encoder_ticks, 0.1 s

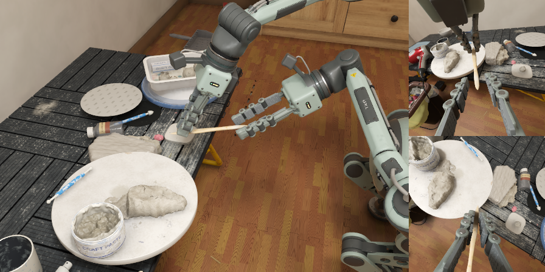R joints 78 -12 -82 47 58 -69 41, 705 189 473, 40 15 -90, 35 -94 0, 11. L joints 39 29 -69 115 -15 -102 85, 588 138 462, 80 36 -48, 41 -91 0, 37. Torso joints 17. Camera 475 809 972, 23 -75 -63, -96 -28 -1
2931,1914,1111,2581,2705,1260,2512,11,2494,2378,1263,3353,1878,893,3017,37,17

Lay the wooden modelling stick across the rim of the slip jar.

2931,1915,1111,2581,2705,1260,2511,7,2493,2379,1265,3350,1879,898,3019,37,17
